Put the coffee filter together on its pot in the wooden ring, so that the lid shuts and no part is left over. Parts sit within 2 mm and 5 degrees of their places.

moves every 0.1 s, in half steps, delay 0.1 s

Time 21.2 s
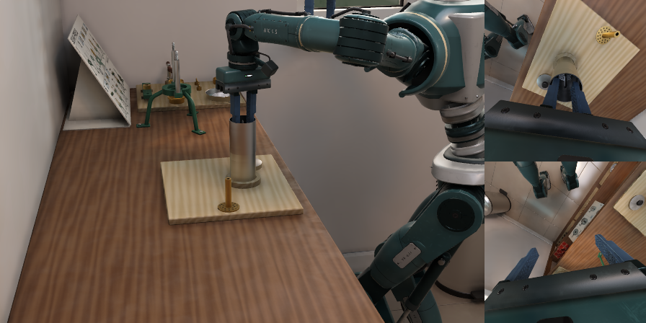C521 R555573681500600500443499418110e607530735 L502613590498600499410498457024e553555535

L494438479
L488448451
L481474429
L478502416502500499500
L479530420
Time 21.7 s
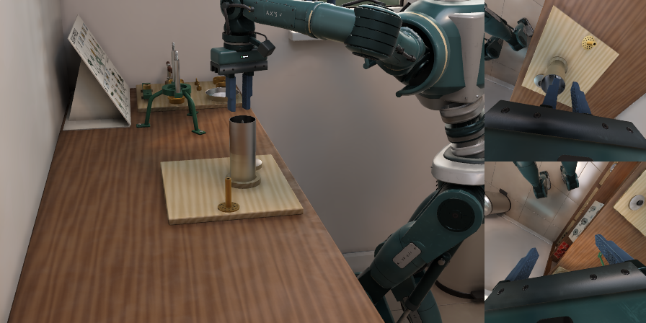C521 R555573681500600499443499418110e607530735 L499601579498600499410498457024e558552534

L482548433
L485562444
L487566450
L488566454
L488564459
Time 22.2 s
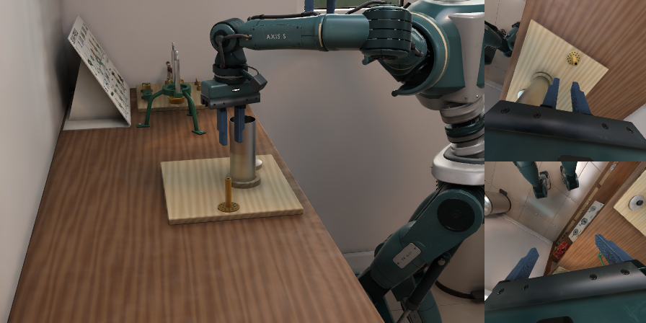C521 R555574681500600499443499418110e607530735 L495615562499600499410499457024e563552531

L492554466
L493536475
L496520485
hold
hold
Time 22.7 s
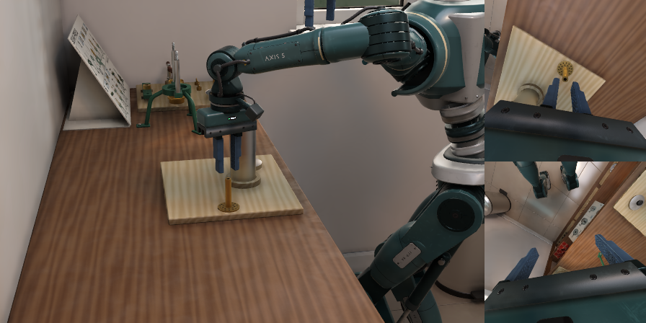C521 R555573681500600499443499418110e607530735 L493625555499600499410499457024e563553531

hold
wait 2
L502506499501500502503
L502514499
L503524498
L502532499
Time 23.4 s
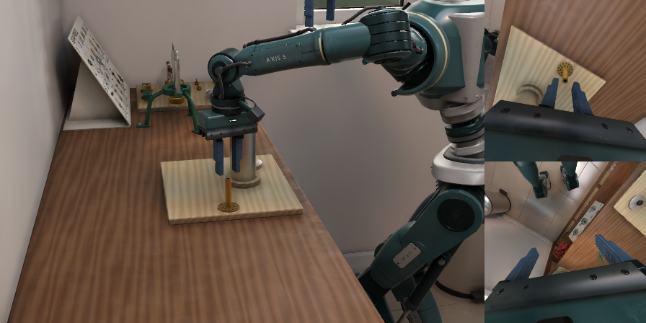C521 R555574681500600500443499418110e607530735 L493627555498600499410498457027e563553531

L502530499
L500522500
hold
hold
L500500500
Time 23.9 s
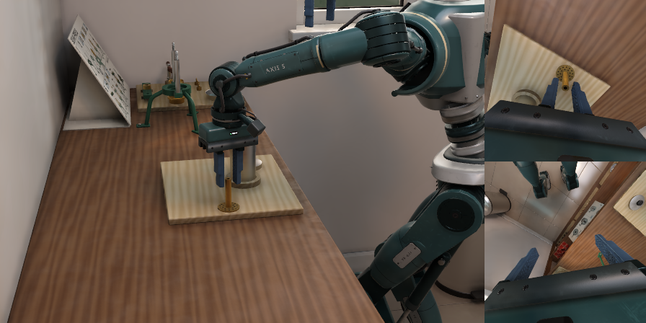C521 R555574681500600500443499418110e607530735 L494633555498600499410498457027e562554531

hold
L500500500500500500473
hold
hold
hold
hold
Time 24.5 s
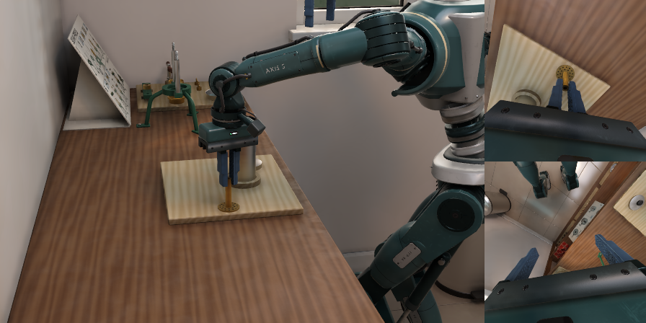C521 R555574681500600500443499418110e607530735 L494633555498600499410498457011e562554531

hold
L500498500
L500488500
L501470502
L503444510
L506420521
L510406533
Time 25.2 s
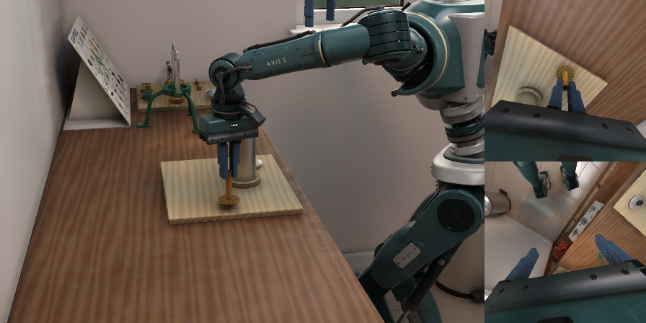C521 R555574681500600500443499418110e607530735 L494627556498600499410498457011e563553531

L512402541499500498500
L511400547
L513402553e489490509
L515416566e481490512
L521436580e474490515
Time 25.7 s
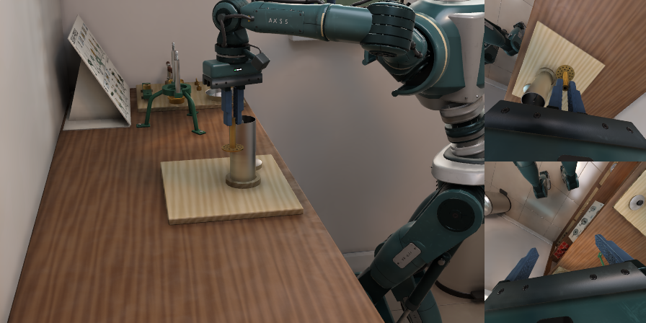C521 R555574681500600500443500418110e607530735 L496601567498600499410498457011e564550532

L521462590e466494518
L518484587
L515496566
L510500543
L506500521
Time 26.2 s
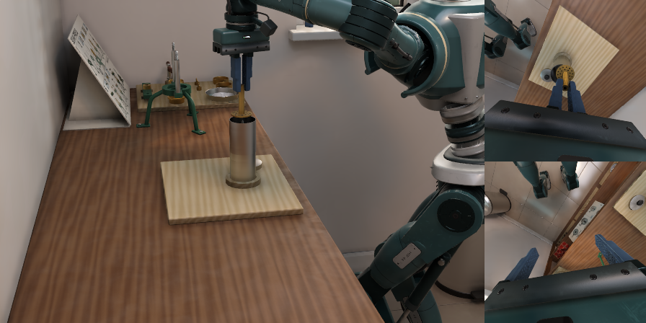C521 R555574681500600500443500418110e607531735 L501592588499600499410498457011e556548536

L500500507
hold
hold
hold
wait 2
L499510498
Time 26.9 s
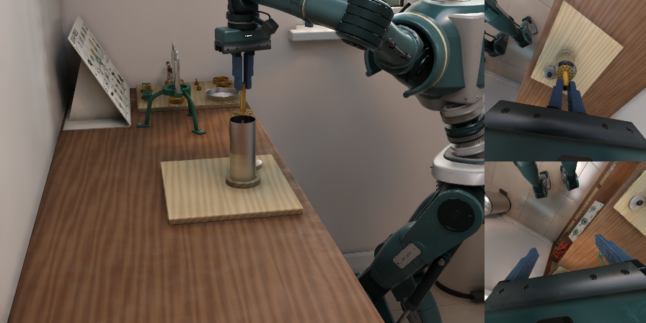C521 R555574681500600500443499418110e608531735 L502592590499600500410499457011e555548537

L499520498501500502500
L499526498
L500526500
L500532500
L498540501
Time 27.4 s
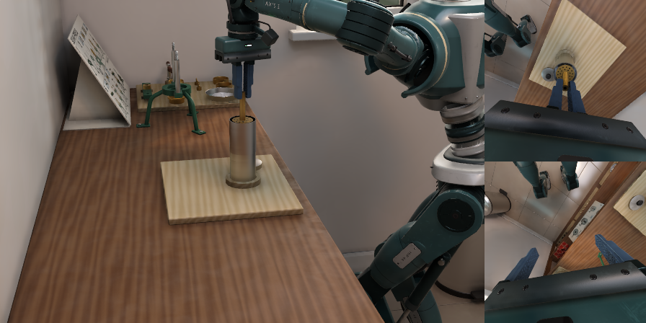C521 R555573681500600499443499418110e608531735 L502598590498600500410498457011e555550536

L500556500
L500566500
L500558500
L500544500
L501532502
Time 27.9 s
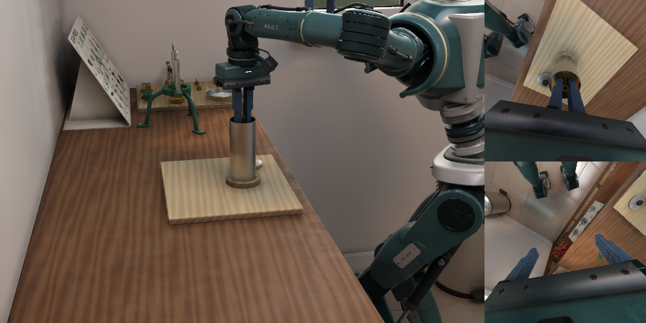C521 R555574681500600499443499418110e608531735 L501612590498600500410498457011e554553535

L501522502
L500512500
hold
hold
L500502500
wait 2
L500502500500500500510
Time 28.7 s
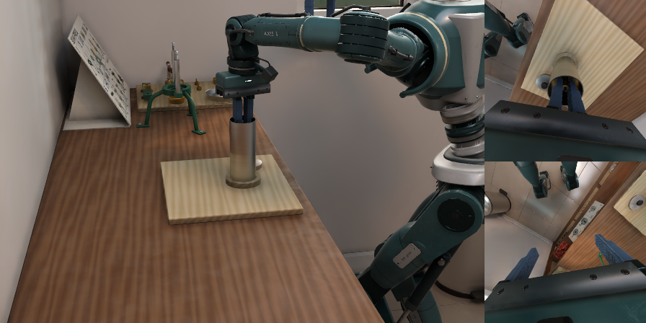C521 R555574681500600500443499418110e607531735 L502616590498600500410498457011e554554535

L500502500500500500508
hold
hold
L499494498
L499484498
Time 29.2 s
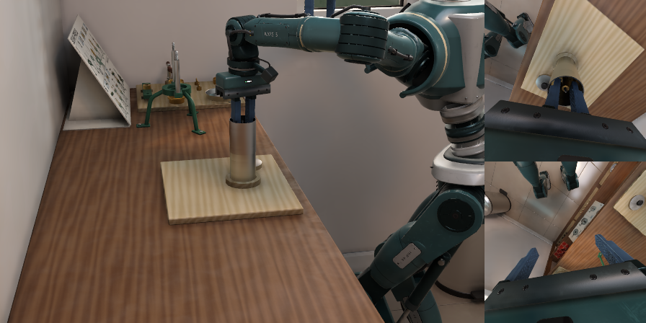C521 R555574681500600500443499418110e607531735 L502616590498600500410498457019e554554535

L500466500
L501444502
L504434515e494494505
L508440540e475494517
L511466564497500500500e460486530
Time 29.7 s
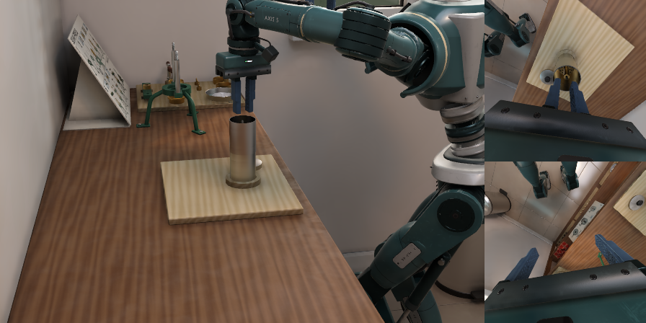C521 R555573681500600500443499418110e607530735 L502604592498600500410498457019e554553535

L514500580e459468542
L513532576
L510558556
L504574532
L502582519
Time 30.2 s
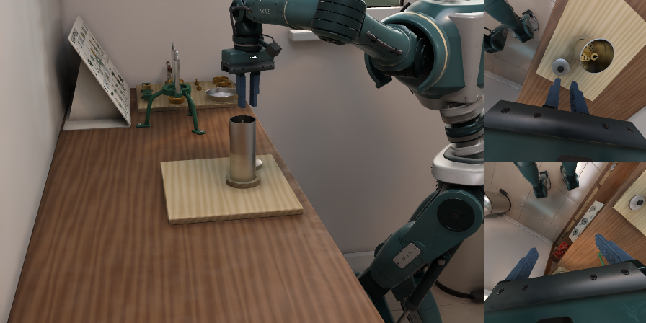C521 R555574681500600500443499418110e607530735 L505610609498600499410498457019e545547544

L501580514
L501578512
L502564509
L500544507
L501524504500498500500
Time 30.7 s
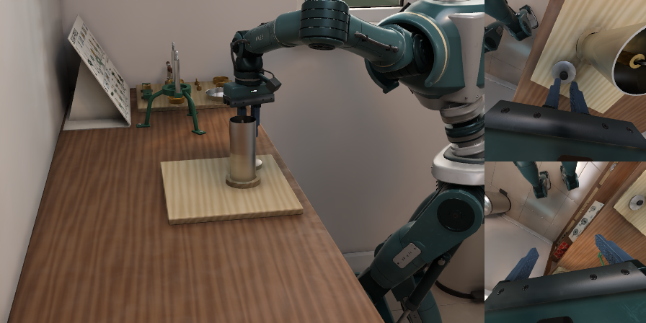C521 R555574681500600500443499418110e607530735 L505629612498600499410498457019e539550548

hold
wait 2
L500500500
hold
hold
L500510500502500499517
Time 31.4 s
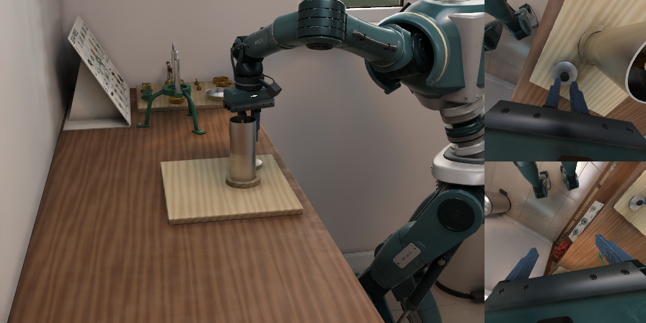C521 R555574681500600500443499418110e607530735 L505631613498600499410498457019e538550549

L500522500
L500538500
L500548503
L500542503
L498530501
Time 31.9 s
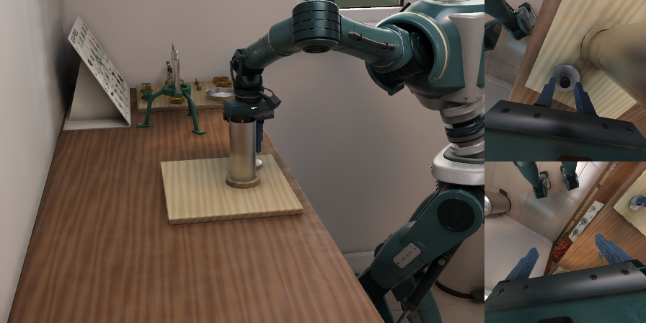C521 R555574681500600500443499418110e607530735 L506639613499600500410499457036e536552550

L500514500
hold
hold
L500500500
L500500500499500498464
hold
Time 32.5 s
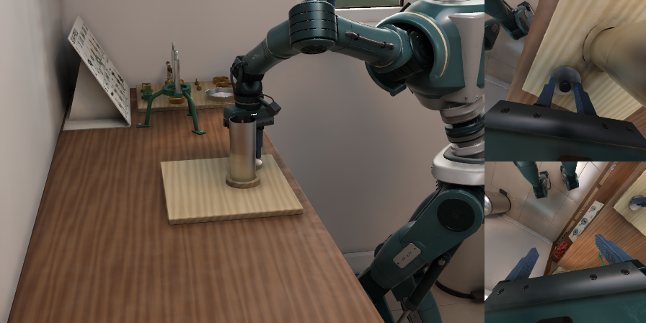C521 R555574681500600500443499418110e607530735 L506642613499600500410499457036e534552552

hold
hold
hold
hold
L500498500
L500488500
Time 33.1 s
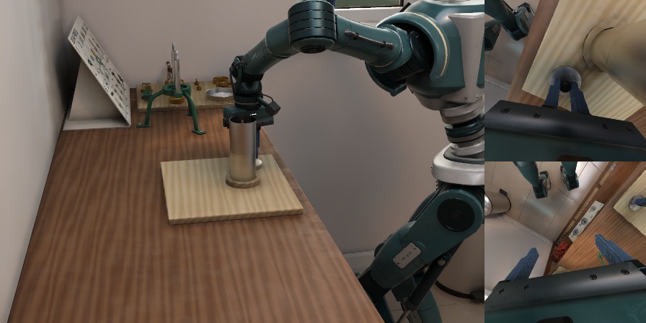C521 R555574681500600500443499418110e607530735 L506642613500600499410499457020e534552552

L500472500
L500446500
L502420499
L502402499
L502392499
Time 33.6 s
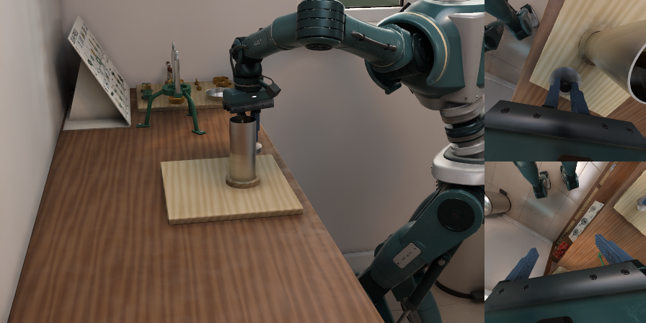C521 R555574681500600499443499418110e607530735 L506629613499600500410499457020e537550549

L500390497
L498392491500502500500
L492406466
L485426438
L481458419e528550454
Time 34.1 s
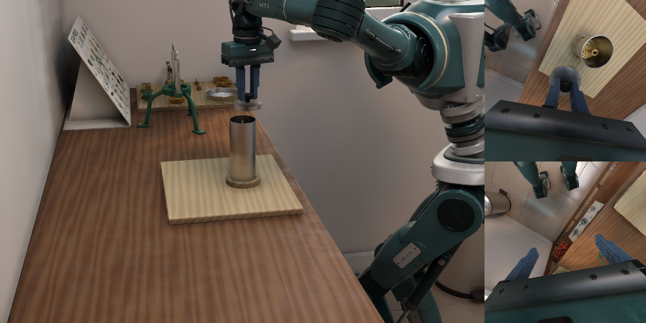C521 R555574681500600499443499418110e607530735 L504602608499600500410499457020e544546545

L480486417e523560457
L483500435e515548471
L490504457499500498500e512524483
L494504479e507508492
hold
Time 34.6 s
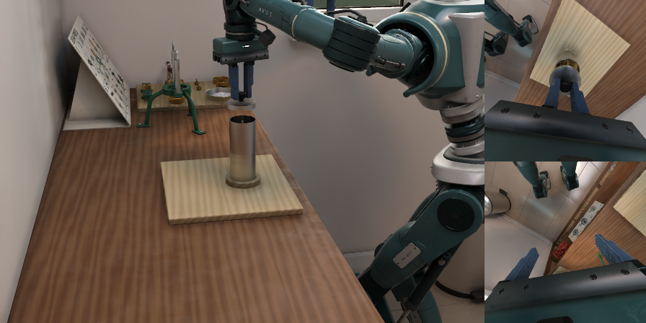C521 R555573681500600499443499418110e607530735 L501598592500600500410500457020e550557536

L500502500
hold
hold
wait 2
L502508496
L502518493500500503500
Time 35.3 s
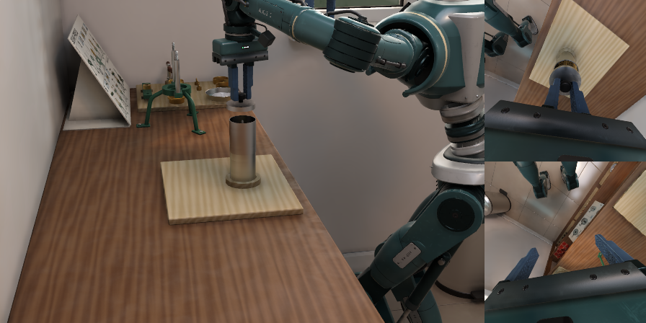C521 R555574681500600500443499418110e607530735 L501599592500600500410500457020e550557536

L504524492
L504528492
L502526496
L502522499
L500516500
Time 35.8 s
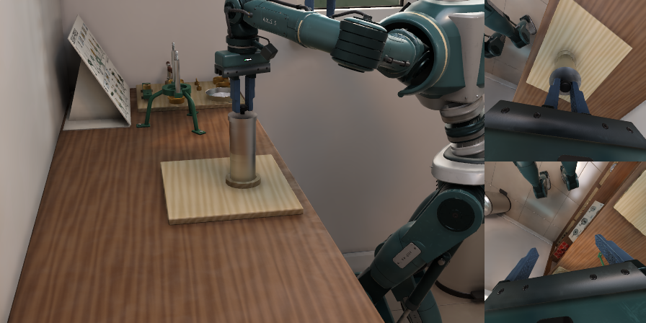C521 R555574681500600499443499418110e607530735 L501605590499600500410499457020e553557535

L500514500
hold
hold
hold
L500504500500500500524
hold
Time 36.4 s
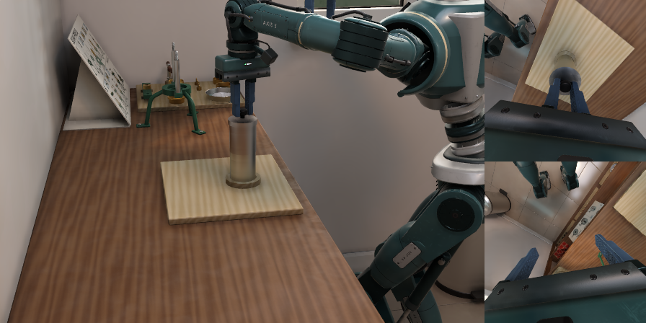C521 R555574681500600500443499418110e607530735 L502607590499600500410499457020e553557534

hold
hold
hold
hold
L500492500
L500480500
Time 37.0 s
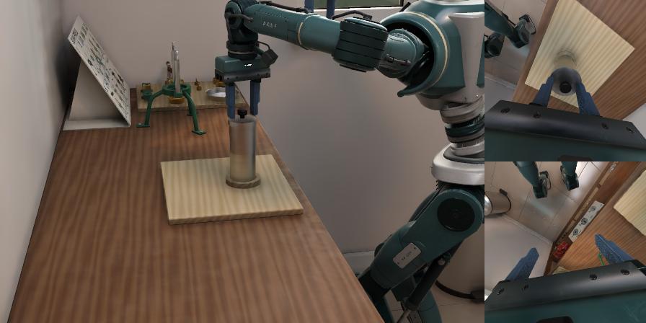C521 R555574681500600500443499418110e607530735 L502607590499600500410499457044e553557534

L503460498
L508438494
L522424483
L539428472e550458490
L544442469e563450490
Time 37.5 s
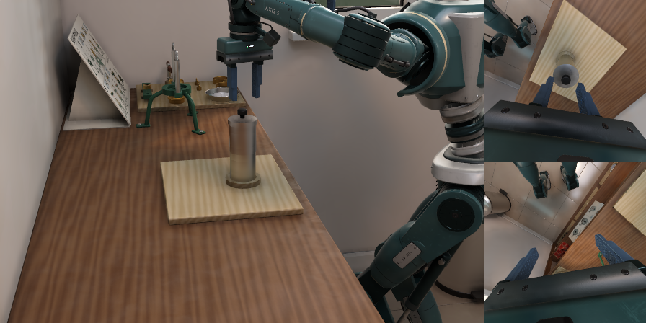C521 R555574681500600500443499418110e607530735 L504595589499600500410499457044e555555534

L535464476e550466492
L519480485
hold
L502498499
hold
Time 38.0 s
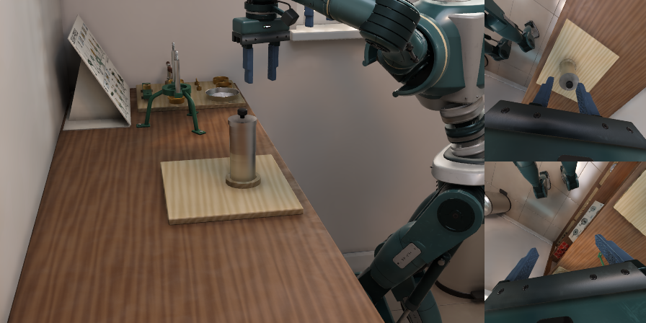C521 R555573681500600499443499418110e607530735 L511586583498600500410498457044e565548532

hold
hold
hold
hold
hold
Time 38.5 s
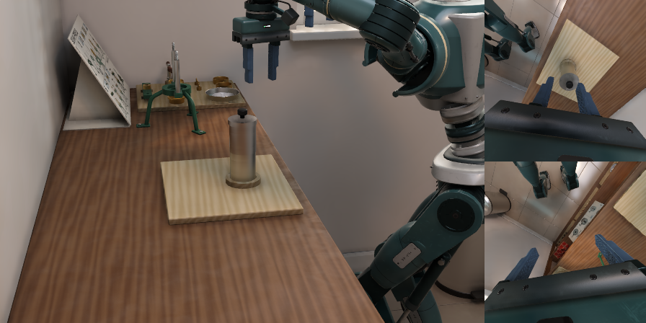C521 R555574681500600500443499418110e607530735 L511586583499600500410499457044e565548532

hold
hold
hold
hold
hold
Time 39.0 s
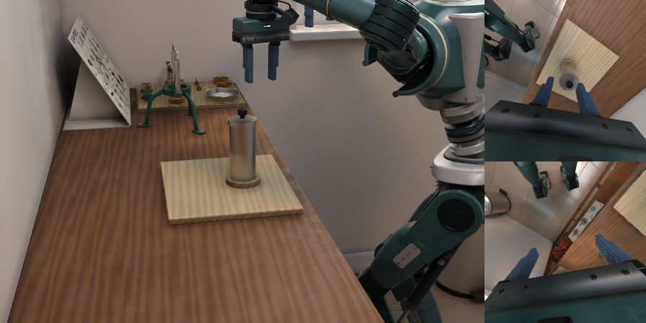C521 R555574681500600500443499418110e607530735 L511586584499600500410499457044e565548532

done
